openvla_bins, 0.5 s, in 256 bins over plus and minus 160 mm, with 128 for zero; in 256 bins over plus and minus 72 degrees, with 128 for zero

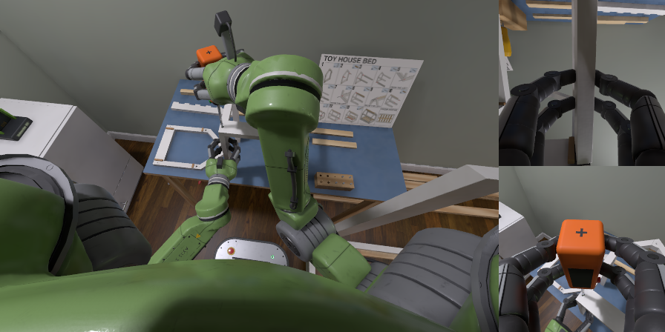R -76 -196 412, -46 -49 74, 86 -46 23, 35, tips 19 -24 145, 18 26 146, -18 25 145, -18 -26 145. L -78 -72 671, 5 -75 66, -100 -6 1, 10, tips 18 15 146, 18 -12 145, -18 -12 144, -18 14 146. Base. Camera 814, 0 -44 -90

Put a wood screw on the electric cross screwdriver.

128 129 129 128 128 128 40 128 128 128 128 128 128 128 128 128 128 128 128 127 128 128 128 127 128 0 128 128 128 128 128 128 128 128 128 128 128 128 128 128 128
